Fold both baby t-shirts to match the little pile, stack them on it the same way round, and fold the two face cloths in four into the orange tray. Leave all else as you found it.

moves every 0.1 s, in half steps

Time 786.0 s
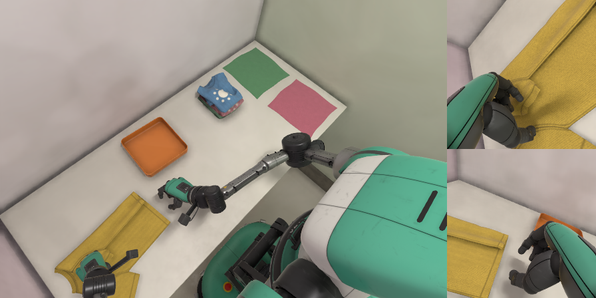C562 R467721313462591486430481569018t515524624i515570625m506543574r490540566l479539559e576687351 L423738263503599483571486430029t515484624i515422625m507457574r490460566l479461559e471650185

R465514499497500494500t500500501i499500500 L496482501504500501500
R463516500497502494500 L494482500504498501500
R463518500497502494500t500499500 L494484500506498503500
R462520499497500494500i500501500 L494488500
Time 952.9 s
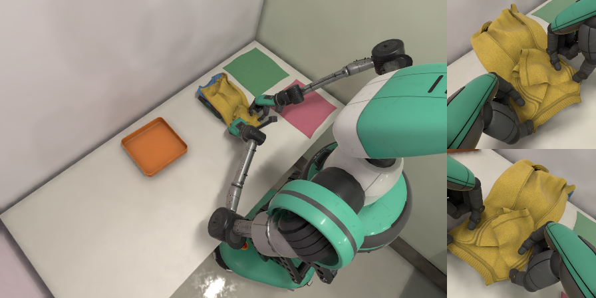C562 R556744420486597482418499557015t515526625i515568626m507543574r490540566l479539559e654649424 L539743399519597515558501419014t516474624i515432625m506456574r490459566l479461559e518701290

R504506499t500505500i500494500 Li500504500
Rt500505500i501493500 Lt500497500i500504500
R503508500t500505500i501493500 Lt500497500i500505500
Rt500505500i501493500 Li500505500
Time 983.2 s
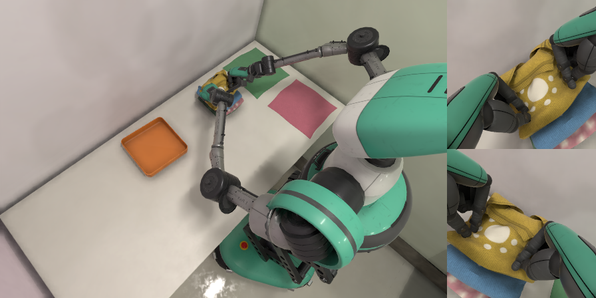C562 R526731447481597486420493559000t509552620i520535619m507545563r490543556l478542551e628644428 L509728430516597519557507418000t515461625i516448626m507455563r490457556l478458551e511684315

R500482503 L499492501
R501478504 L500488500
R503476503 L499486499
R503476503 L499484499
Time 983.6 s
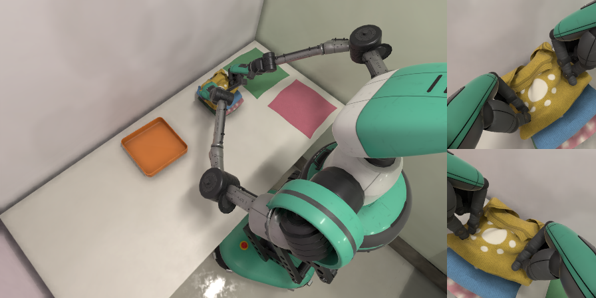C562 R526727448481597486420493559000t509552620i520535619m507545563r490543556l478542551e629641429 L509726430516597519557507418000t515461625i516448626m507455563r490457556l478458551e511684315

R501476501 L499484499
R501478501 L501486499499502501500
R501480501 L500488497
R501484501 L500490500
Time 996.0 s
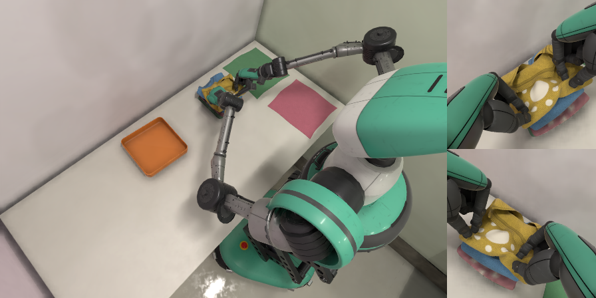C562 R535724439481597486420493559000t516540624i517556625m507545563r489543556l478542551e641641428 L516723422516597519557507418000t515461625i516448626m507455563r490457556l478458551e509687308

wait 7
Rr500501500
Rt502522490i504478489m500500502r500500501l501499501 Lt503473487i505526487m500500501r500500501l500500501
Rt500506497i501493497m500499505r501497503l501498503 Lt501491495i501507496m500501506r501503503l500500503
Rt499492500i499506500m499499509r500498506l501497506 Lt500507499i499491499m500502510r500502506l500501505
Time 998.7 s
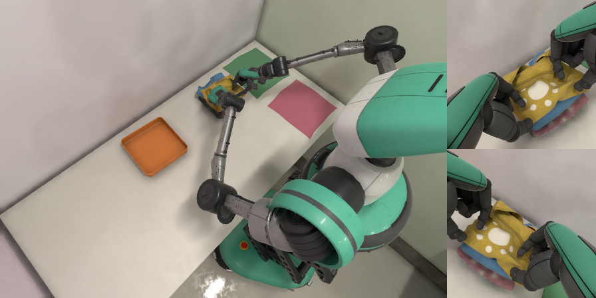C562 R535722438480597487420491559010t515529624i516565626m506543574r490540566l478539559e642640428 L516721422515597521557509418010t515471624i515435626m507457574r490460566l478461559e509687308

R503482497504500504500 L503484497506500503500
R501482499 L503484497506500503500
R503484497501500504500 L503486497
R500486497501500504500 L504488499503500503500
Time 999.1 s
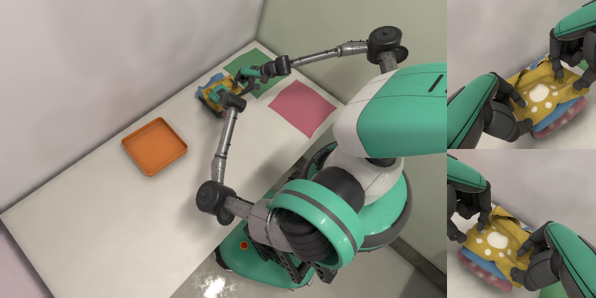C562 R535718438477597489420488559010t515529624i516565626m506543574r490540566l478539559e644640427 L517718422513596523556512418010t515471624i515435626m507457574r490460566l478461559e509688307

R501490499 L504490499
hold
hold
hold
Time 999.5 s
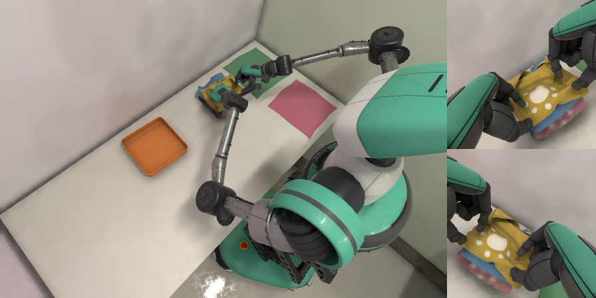C562 R535717438476597490420487559010t515529624i516565626m506543574r490540566l478539559e645640427 L517717422512596524556514418010t515471624i515435626m507457574r490460566l478461559e509688307

R499500501t500504500i500495500 L497498503t500496500i500505500
R496500504501500501500 L496498507
R493502507t500504500i500495500 L493498510501502501500t500496500i500506500e494494506
R490504510t500501500 L492500511i500503499e494494506
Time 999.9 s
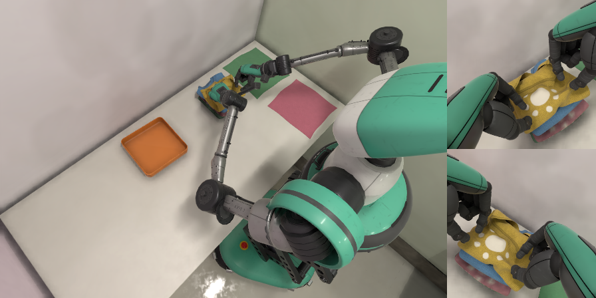C562 R534717439476596490420486559004t515533624i516560626m506544574r490540566l478539559e645640427 L516717423512596525556514418003t515467624i516440626m507457574r490460566l478461559e508687307

R487504510501500501500t500505499i501493498m500500499r500500499l501500499 L490500513501500501500t500492498i501509497m500500499r500499499l501500499e497494509
R486502512t500501500i500499500m499500500r500500501l501500500 L490498516t500499500i500502500m499500500r500499500l501500500
R487502513501500501500t500502499i500497499m500500499r500500501 L489500514503500500500t501495499i501505499m500500499r500500499l500500499
R488502516501500501500t501505498i501495498m500500498r500500498l500501499 L489498514t501493498i501507498m500500497r500500497l500500497
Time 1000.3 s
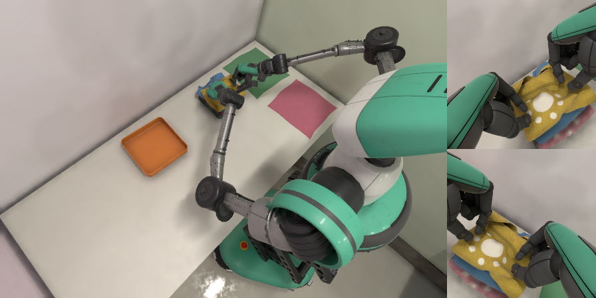C562 R531718442475596491420485559000t515535624i516556625m506544574r490540566l479539559e642641428 L514717426512596526556515418000t516463624i516446624m506457573r490460565l479461559e508686309

R486502514t500500501i500502500m501500500r500501500l500500501 L489500514501500501500t500501501i500497501m500500501r500500501l500500501
R487502513501500501500m500500501r500500501 L489498514503500503500l500500501
R487502513503500503500i499505502r500500501l500500501 L487500513r500500502
R487500513503500503500t500499500 L487500513504500501500
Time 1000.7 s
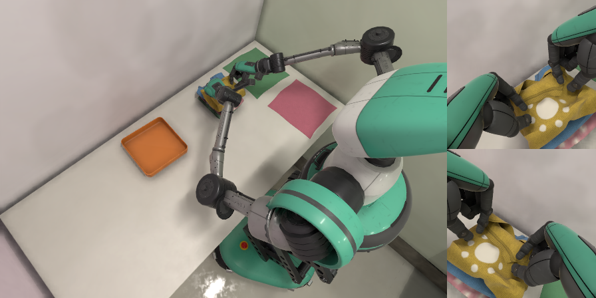C562 R528719444474596492421483558001t515535625i516558625m506544574r490540566l479539560e639642428 L512717429511596527555517418000t515464625i516442626m506457574r490460566l478461559e508685311

R486500514503500503500 L487500513
R488500516503500503500 L487500513503500503500
R489502514503500503500e487500502 L487500513503500503500
R487502513501500504500e487500502 L487500513503500503500
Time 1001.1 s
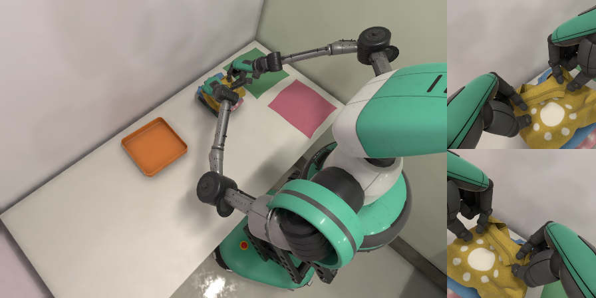C562 R526719447472596493421481558001t515535624i516558626m506544574r490540566l479539560e637642428 L509717432510595529555519419000t515464625i516442626m506457574r490460566l478461559e509684313

R486500514 L487498513504500501500
R488500516503500503500 L487498513
R489500514 L486500512503498503500
R490500510503500503500 L487500510503498503500
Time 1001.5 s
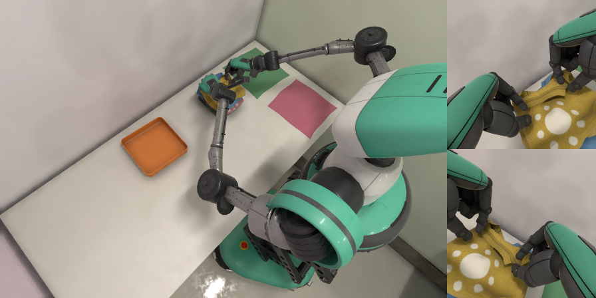C562 R523719450470595495421479558001t515535624i516558626m506544574r490540566l479539560e634643428 L506717434508595531555522419000t515464625i516442626m506457574r490460566l478461559e509683314

R492500509 L492500509
R494500506 L496500507
R496498504
R499498501
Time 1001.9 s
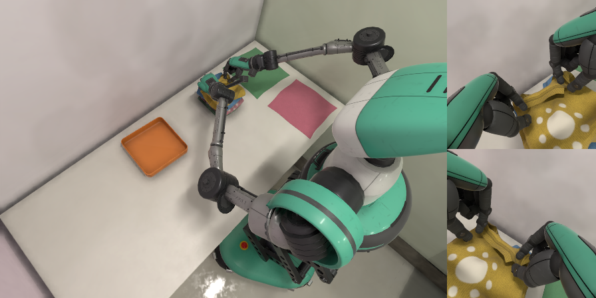C562 R522719451469595495421478558001t515535624i516558626m506544574r490540566l479539560e632643428 L505717436508595531555522420000t515464625i516442626m506457574r490460566l478461559e510683315

hold
hold
R499500501501500501500 L497498500501500501500
R496500504503500503500 L494500503503500503500
R493500507503500503500 L492500509506500503500
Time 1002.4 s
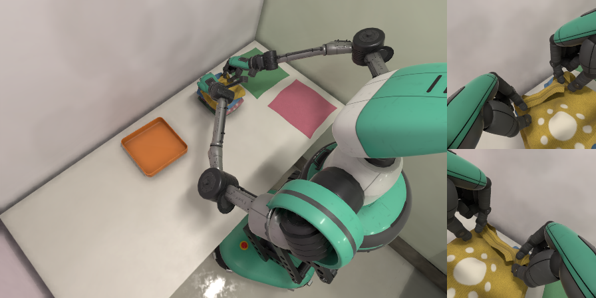C562 R521719452468595496422476557001t515535624i516558626m506544574r490540566l479539560e632644428 L504717436507594533555524420000t515464625i516442626m506457574r490460566l478461559e510683315

R490500510503502503500 L490500510506500503500
R489500512503502506500 L489500512506500503500
R489500514504500507500 L487500510507500504500
R489500514504500507500 L487500513507500504500
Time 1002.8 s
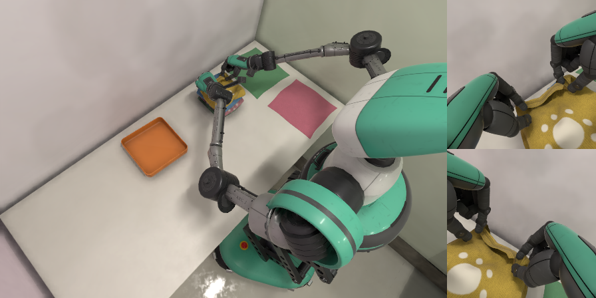C562 R518720455465593498423472557001t515535624i516558626m506544574r490540566l479539560e631646428 L502717438504593537554529421000t515464625i516442626m506457574r490460566l478461559e510683316

R489498514506500506500 L487500513507500504500
R487500513504500504500 L487500513507500504500
R486498514504500504500 L487500513507500504500
R487498513503500506500 L487500513507500504500
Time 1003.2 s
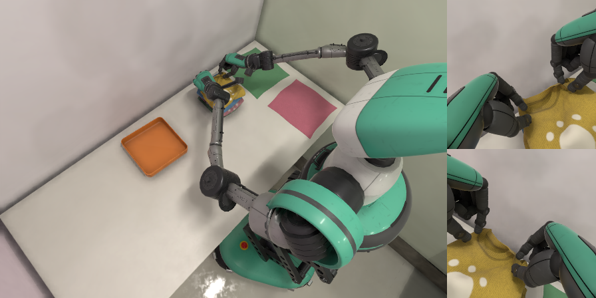C562 R516719457461592501424468556001t515535624i516558626m506544574r490540566l479539560e630649428 L499718441502591541553534422000t515464625i516442626m506457574r490460566l478461559e511683317

R487500513504500507500 L487498513506500506500
R489500514506500506500 L486498512506500506500
R489500514504500504500 L486498512507500504500
R489498514504500504500 L486500512507500504500
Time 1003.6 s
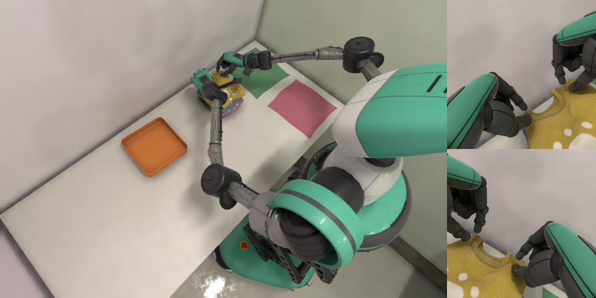C562 R513720460458591503425463555001t515535624i516558626m506544574r490540566l479539560e628652427 L496718444499589545552539424000t515464625i516442626m506457574r490460566l478461559e512682318

R489500514504500504500 L487500513507500504500
R489500514504500504500 L490500513506500503500
R490502513503502506500 L490502510506500503500
R492500509 L492500509e502492507
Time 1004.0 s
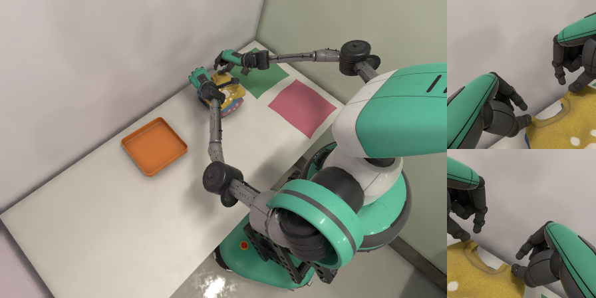C562 R511720463455589505427460555001t515535624i516558626m506544574r490540566l479539560e627655427 L494718446497588548551543425000t515464625i516442626m506457574r490460566l478461559e513682320

R494500506501500501500 L494500506503498503500e500492506
L497498503e500496503
Le503502500
R501500501
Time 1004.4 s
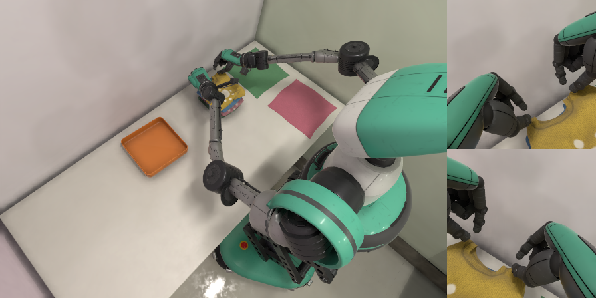C562 R510720464455589506427459554001t515535624i516558626m506544574r490540566l479539560e626655426 L493718447496587549551544426000t515464625i516442626m506457574r490460566l478461559e513681321

hold
R501498501 L501498499
R506486500 L501486496
R510472501 L500474492
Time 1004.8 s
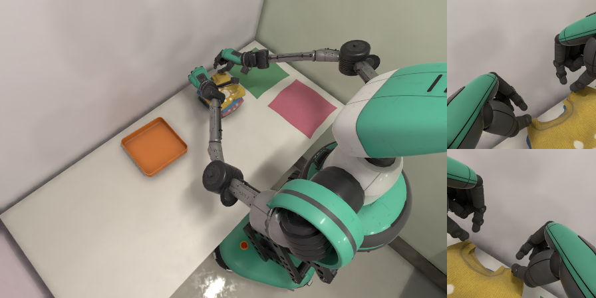C562 R511718464455589506427459554001t515535624i516558626m506544574r490540566l479539560e626655427 L493716447496587549551544426000t515464625i516442626m506457574r490460566l478461559e513681320

R516458501 L500460483
R518452498499500501500 L500454477
R525452497500502500500 L499456469497500500500
R532456495500504497500e535458504 L501460462494500500500
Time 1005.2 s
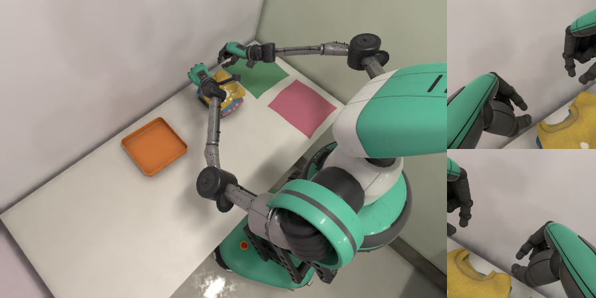C562 R515709464455589507427459555001t515535624i516558626m506544574r490540566l479539560e631649428 L493708441495588548551544426000t515464625i516442626m506457574r490460566l478461559e509681316

R537460491498508493500 L501464453492498500500
R539462488498508493500 L502466446490498499500
R544468484498508493500 L502470438490498499500
R548472482498510493500 L503472433489498500500e468496455
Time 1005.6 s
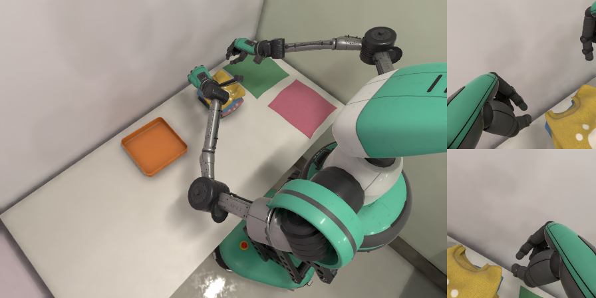C562 R524702462459591509429463560001t515535624i516558626m506544574r490540566l479539560e640642428 L494701430495590543552539424000t515464625i516442626m506457574r490460566l478461559e503682308

R548474479498510490500 L504476429489496500500e470496454
R549478478498510490500 L504480429489496500500e472496454
R549482475500508492500 L504486429490498499500
R549488475498508493500 L506488431489498500500
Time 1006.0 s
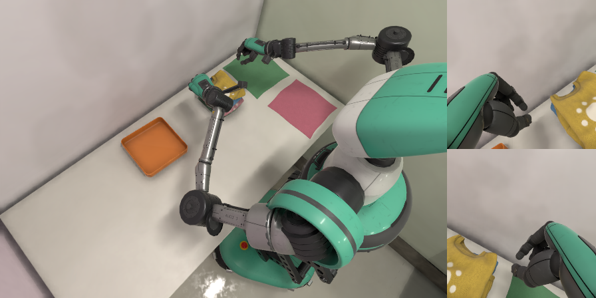C562 R534698458465593511431467565001t515535624i516558626m506544574r490540566l479539560e649639426 L495697415494593537554534423000t515464625i516442626m506457574r490460566l478461559e498681298

R546494475497508492500 L509494433487498499500
R546498475494510489500 L510498435486496497500
R546500472496510487500 L510502435487496496500
R548502471496508487500 L512502436487496496500
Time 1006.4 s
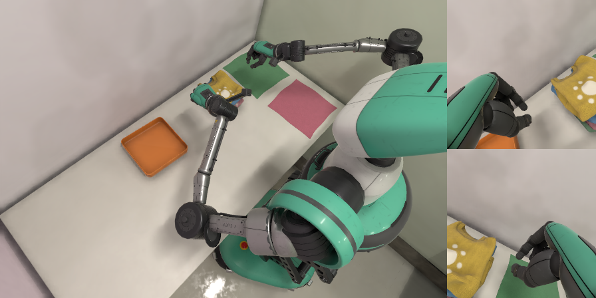C562 R544697453473596511434473570001t515535624i516558626m506544574r490540566l479539560e657638424 L498697402495596529557527422000t515464625i516442626m506457574r490460566l478461559e495681289

R548504471493508487500 L513504435486498497500
R549506469493508487500 L514504436486498497500
R549508467493510487500 L514508436486498497500
R549512467496508487500 L516512437487496496500e491492463
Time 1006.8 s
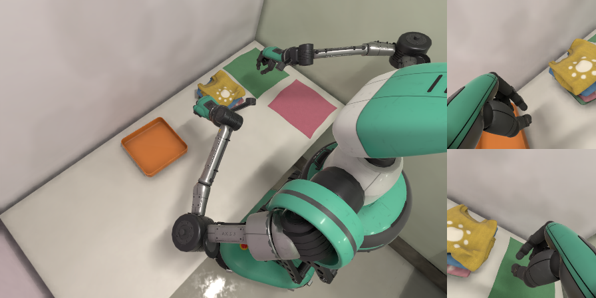C562 R555699447482598509437482575001t515535624i516558626m506544574r490540566l479539560e663639421 L501698388496598520558518421000t515464625i516442626m506457574r490460566l478461559e494681282

R545514468496508487500 L516514440487496496500
R541516470494508489500 L516514446489498497500
R534514474494506492500 L513514457490500499500
R525512480496504493500 L511510469493498499500
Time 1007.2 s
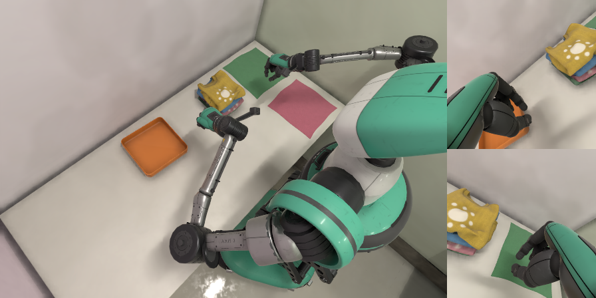C562 R563702441489599507439488578001t515535624i516558626m506544574r490540566l479539560e668639418 L504701378497599513560512421000t515464625i516442626m506457574r490460566l478461559e493680275

R515508490 L505506483
hold
L500500500
hold
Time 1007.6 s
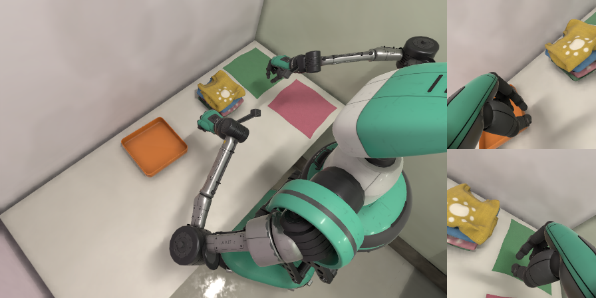C562 R565702441490599506439489579001t515535624i516558626m506544574r490540566l479539560e669639417 L505702376498599512561511421000t515464625i516442626m506457574r490460566l478461559e493680273

hold
B494505500
B484514499
R500496494 B475522499
B471525499
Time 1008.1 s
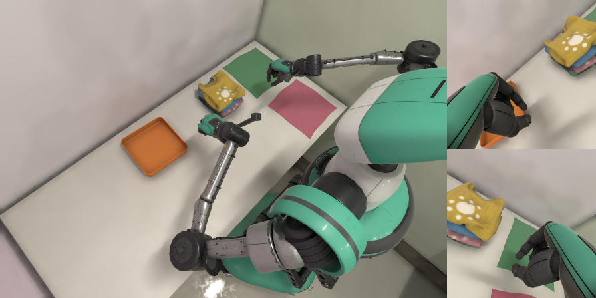C562 R566703435490599505440490579001t515535624i516558626m506544574r490540566l479539560e670639410 L506702371498599511560510421000t515464625i516442626m506457574r490460566l478461559e494680266

B472524499
B478519499
B489510500
hold
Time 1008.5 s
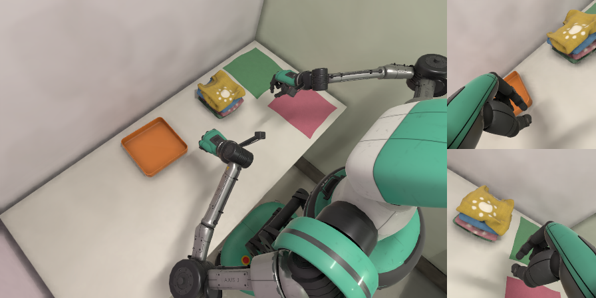C562 R567702421490599507440489579001t515535624i516558626m506544574r490540566l479539560e671639398 L507701357498599513560512421000t515464625i516442626m506457574r490460566l478461559e495680255

hold
hold
hold
hold
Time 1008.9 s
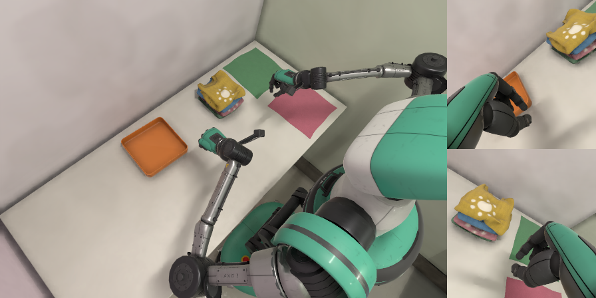C562 R567702422490599506440489579001t515535624i516558626m506544574r490540566l479539560e671639399 L507702358498599512560511421000t515464625i516442626m506457574r490460566l478461559e495680255

hold
hold
hold
hold
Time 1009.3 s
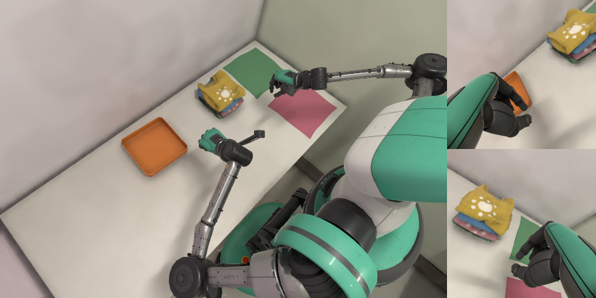C562 R567702422490599506440489579001t515535624i516558626m506544574r490540566l479539560e671639398 L507702358498599512560511421000t515464625i516442626m506457574r490460566l478461559e495680255

hold
R510504501500498500500t500495500i500505500 L499498496t500504500i499496500
R521512504499496499500t500490500i499511500 L497500494t500510500i499490500
R533522506499494496500t500485500i499516500 L496502490497500500500t500511500i499489500
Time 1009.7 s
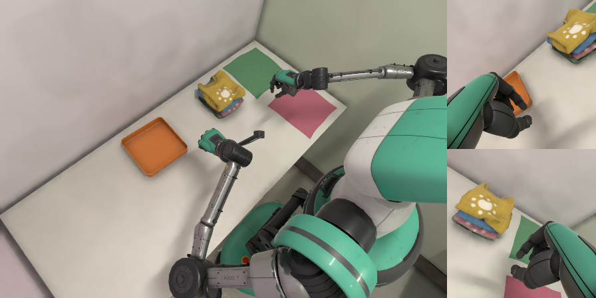C562 R568703422491599506439490578007t515531624i516562626m506544574r490540566l479539560e673640397 L506702357498599512560511421005t515468625i516439626m506457574r490460566l478461559e494680254

R540528508499492496500t500483500i499518500 L494502486
R544532509499492496500t500482500i500518500 L490502482494500500500
R547534509497490497500 L488504478
R545536508499490496500 L490506473496500499500
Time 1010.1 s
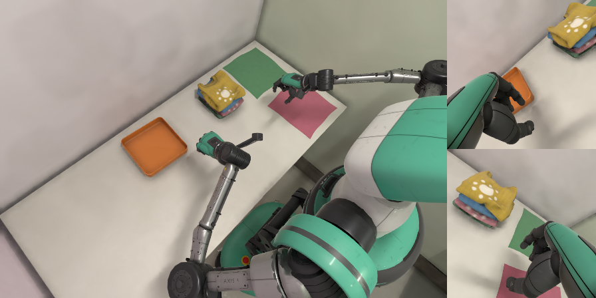C562 R577710424493600504434493575038t515511624i515584626m506544574r490540566l479539560e679641393 L505702354498600509560509421017t515476625i515431626m506457574r490460566l478461559e494679251

R547538506499490496500 L490508471496498499500
R544538503499490496500 L491508469494500500500
R541538503499490496500 L487508468496500501500
R538538503497490494500 L487510465496500501500
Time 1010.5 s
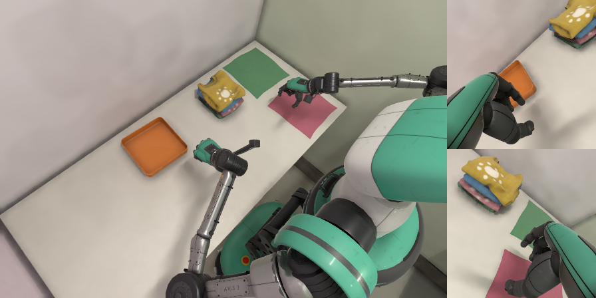C562 R586718426496600502428496570041t515508624i515586626m506544574r490540566l479539560e684641388 L503704347498600506561506421017t515476625i515431626m506457574r490460566l478461559e494677245

R537538502497490494500 L488510463496500499500
R534540499497490497500 L488510463496500499500
R532540498499490496500 L487512462496500499500
R532540495 L486514456
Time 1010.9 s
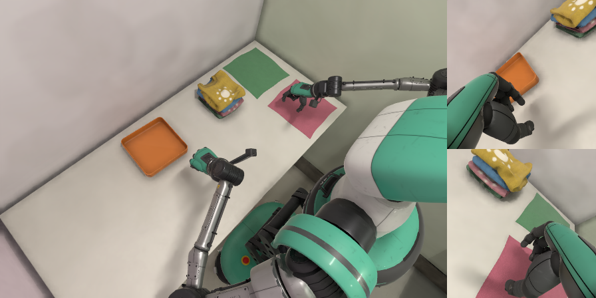C562 R593726426499600500423499564041t515508624i515586626m506544574r490540566l479539560e686641386 L500706340498600504561504420017t515476625i515431626m506457574r490460566l478461559e494673237

R532538495 L486516451496498499500
R531540494 L485516447496498499500
R528540494 L485518447497500497500
R518540495 L486520451497500497500
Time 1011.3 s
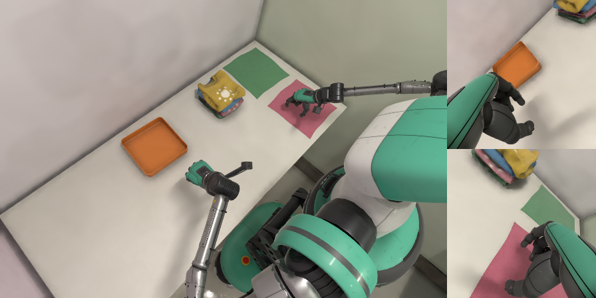C562 R599734425500600500423500564041t515508624i515586626m506544574r490540566l479539560e687641385 L498710329499600501561501421017t515476625i515431626m506457574r490460566l478461559e495666225

R508538497 L489516459
R504536499 L491512472499500499500
R500528500 L493508482
R500516500 L496504490
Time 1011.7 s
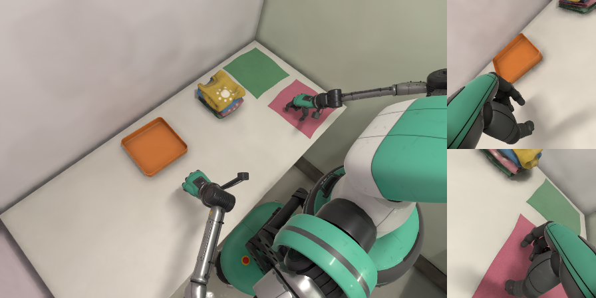C562 R601742424500600500423500564041t515508624i515586626m506544574r490540566l479539560e684642388 L496713323500600500561500421017t515476625i515431626m506457574r490460566l478461559e496659219

hold
hold
hold
R500500500
R500502500
